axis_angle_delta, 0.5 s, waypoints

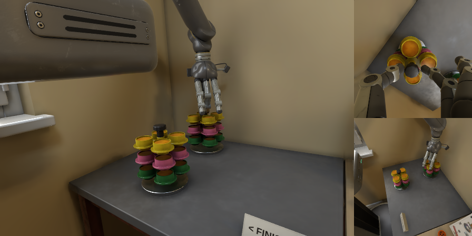R 661 146 181, 0 -1 -100, -77 -64 0, 41, tips 0 -34 176, 30 105 171, 0 30 178, -30 106 171. Camera -59 -277 324, 76 61 -22, 61 -79 -8

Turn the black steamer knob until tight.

position: -0.1 0.1 -0.1; rotation: 0.01 0.01 1.00 23.5; gripper: 4.2; thumb: 0.0 0.0 0.0; index: 0.0 1.9 -1.3; middle: 0.0 0.1 0.0; ring: 0.0 1.8 -1.4
